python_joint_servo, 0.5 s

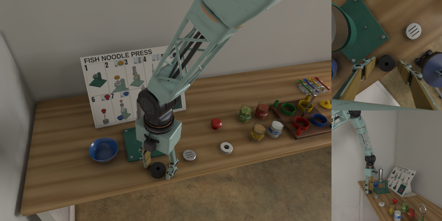R joints -32 49 105 0 26 -103, 678 411 32, 0 0 -100, -70 -71 0, 82. Torso joints 159. Camera 214 533 802, 68 -21 -70, -26 -97 3
arm.servo_j([-0.566, 0.864, 1.827, -0.004, 0.454, -1.791])
arm.gripper.move(0.082)
torso.move(0.159)

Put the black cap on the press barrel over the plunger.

arm.servo_j([-0.566, 0.869, 1.828, -0.004, 0.445, -1.792])
arm.gripper.move(0.045)
